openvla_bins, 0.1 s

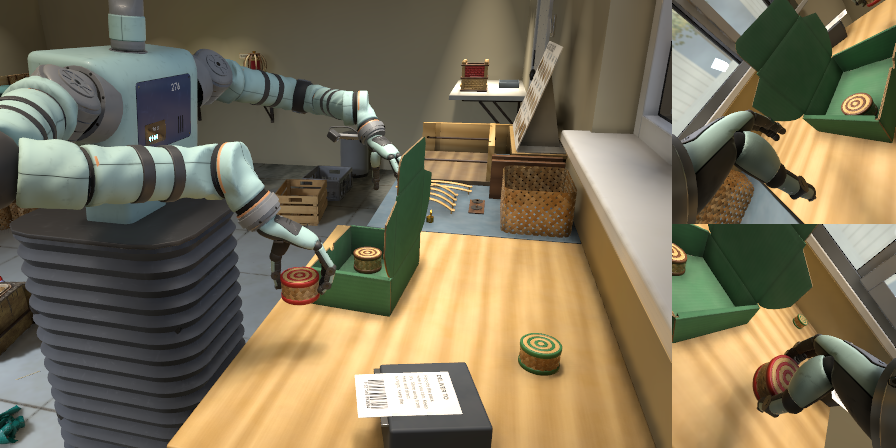R -52 89 808, 2 93 36, 99 2 -10, 52, tips 14 6 105, 17 70 105, 3 71 106. L 118 -83 1191, 13 97 22, -61 -9 78, 76, tips 13 5 104, 18 -84 105, 3 -83 105. Base. Camera 1279, -2 -94 -35

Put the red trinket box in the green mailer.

137 123 143 128 128 128 117 128 128 128 128 128 128 128 128 128 128 128 128 128 128 128 239 128 128 128 128 128 128 128 128 128 128 128 128
